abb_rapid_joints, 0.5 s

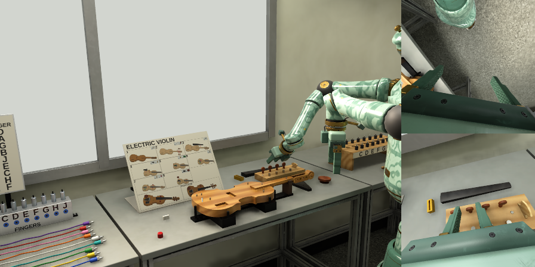R joints 99 28 -141 84 -155 78 111, 586 -368 94, 47 -58 -66, -77 -64 2, 34. L joints 101 55 -91 125 131 -111 106, 380 220 270, 0 0 -100, 0 100 0, 110. Torso joints 370. Base. Camera 576 1511 684, 19 -95 -23, -98 -19 -3
T_ROB_R: MoveAbsJ [98.9,28.4,-141.3,84.0,-154.8,77.7,111.4], vmax, fine, tool0;
T_ROB_R: g_MoveTo 34.0;
T_ROB_L: MoveAbsJ [101.1,55.3,-90.9,125.5,130.9,-111.1,106.4], vmax, fine, tool0;
T_ROB_L: g_MoveTo 110.0;
Set_torso [370.3];
Set_base [0.0,0.0,0.0];

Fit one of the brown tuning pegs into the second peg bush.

T_ROB_R: MoveAbsJ [99.5,30.4,-139.3,83.8,-150.6,74.6,107.8], vmax, fine, tool0;
Set_base [0.0,-0.1,0.0];
